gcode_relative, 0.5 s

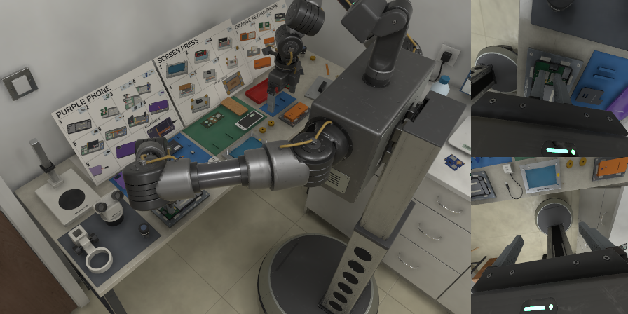R 316 -8 1153, 0 0 -100, 0 -100 0, 110. L 477 394 856, 0 0 -100, 100 -9 0, 18. Base. Camera -163 841 1967, 41 -52 -75, -78 -62 0

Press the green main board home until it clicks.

T2 G91 G1 X0.5 Y-1.5 Z-13.9 A0.0 B0.0 C0.0 S0.4
